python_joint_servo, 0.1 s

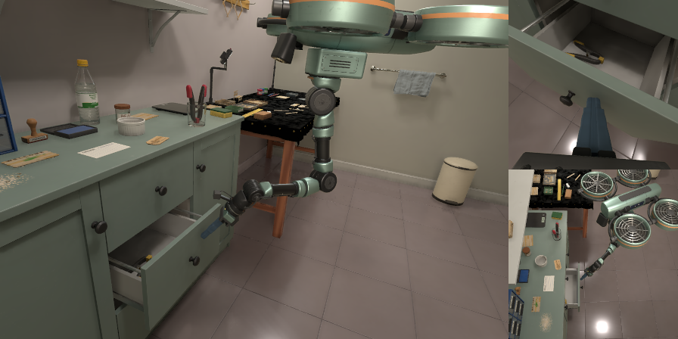R joints 6 -16 -31 110 154 59 29, 437 138 152, 65 -2 -76, -3 -100 0, 0. Torso joints 351. Camera 373 1019 776, -10 -92 -38, -99 7 8
arm.servo_j([0.107, -0.282, -0.534, 1.916, 2.686, 1.031, 0.498])
arm.gripper.move(0.000)
torso.move(0.351)

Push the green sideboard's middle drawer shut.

arm.servo_j([0.145, -0.149, -0.494, 1.804, 2.748, 0.987, 0.483])
